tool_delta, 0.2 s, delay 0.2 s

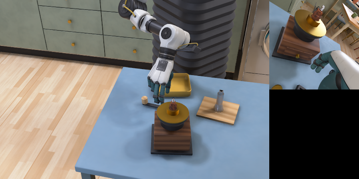R 88 818 1018, 2 100 -2, -45 -1 -89, 54, tips 15 13 124, 24 81 125, 7 81 126, -10 41 64, -22 40 58. Base. Camera 902, -2 61 79, 100 3 0

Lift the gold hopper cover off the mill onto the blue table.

R546566398501498489501t500500500i500500500m500500500r500499502l501500501 B500500500
